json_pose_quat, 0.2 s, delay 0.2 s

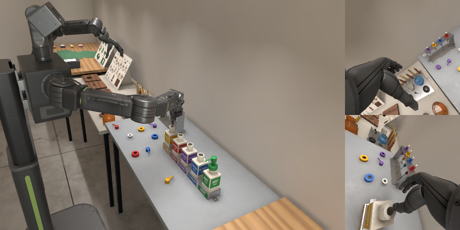R 608 -172 165, 0 -1 -100, 65 76 -1, 35, tips 13 15 105, 20 63 105, 5 62 105, -8 34 55, -18 33 50. L 483 303 414, 0 0 -100, -100 0 0, 81, tips 13 10 103, 18 -89 104, 3 -90 105, -11 -90 102, -24 -88 86. Base. Camera -93 -1189 829, 50 74 -45, 84 -55 4
{"right": {"position": [0.608, -0.172, 0.165], "rotation": [0.000, 0.346, 0.938, -0.003], "gripper": 0.035, "thumb": [0.013, 0.015, 0.105], "index": [0.020, 0.063, 0.105], "middle": [0.005, 0.062, 0.105], "ring": [-0.008, 0.034, 0.055], "little": [-0.018, 0.033, 0.050]}, "left": {"position": [0.483, 0.303, 0.414], "rotation": [0.002, 0.707, -0.707, -0.002], "gripper": 0.081, "thumb": [0.013, 0.010, 0.103], "index": [0.018, -0.089, 0.104], "middle": [0.003, -0.090, 0.105], "ring": [-0.011, -0.090, 0.102], "little": [-0.024, -0.088, 0.086]}, "base": [0.000, 0.000, 0.000]}

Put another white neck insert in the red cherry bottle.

{"right": {"position": [0.606, -0.171, 0.168], "rotation": [0.001, 0.346, 0.938, -0.001], "index": [0.020, 0.064, 0.105], "middle": [0.005, 0.064, 0.105]}, "left": {"position": [0.482, 0.303, 0.415], "rotation": [0.001, 0.707, -0.707, -0.001]}}
